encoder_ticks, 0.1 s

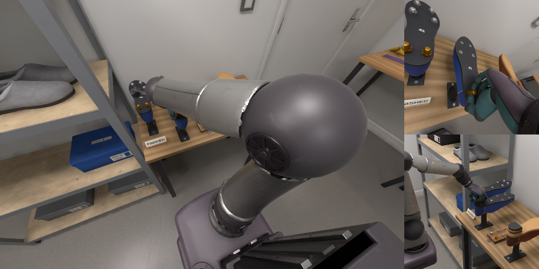R joints 94 0 110 113 -39 49 73, 469 37 168, -1 0 -100, 81 -59 -1, 4, tips 18 33 106, 18 60 108, 7 44 64, -10 41 57, -22 41 52. Torso joints 509. Base. Camera 9 124 627, 56 -25 -79, -40 -91 0
3112,2047,3297,3337,1610,2608,2883,4,18,33,106,18,60,108,7,44,64,-10,41,57,-22,41,52,509,0,0,2048

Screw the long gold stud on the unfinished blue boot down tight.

3152,1898,3295,3277,1742,2699,2999,0,18,34,106,18,59,108,7,44,65,-10,40,58,-22,40,53,508,0,0,2048
